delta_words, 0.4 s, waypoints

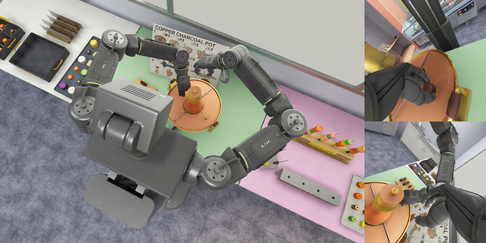R 90 851 450, -2 100 4, -93 -3 35, 30, tips 13 18 105, 20 61 105, 6 60 105, -9 34 55, -18 33 50. L -8 1038 449, 0 100 0, -17 0 99, 27, tips 16 -19 105, 20 -59 105, 6 -58 105, -8 -36 47, -18 -35 43. Base. Camera 1228, 0 96 26, 100 0 0

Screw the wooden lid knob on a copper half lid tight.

R left 1 tipaway 0 open 1t500499500i500500500m500500500r500500501l500500500 L left 2 ccw 46 open 4t498501500i500498500m500498500r500501504l500502504 B500500500
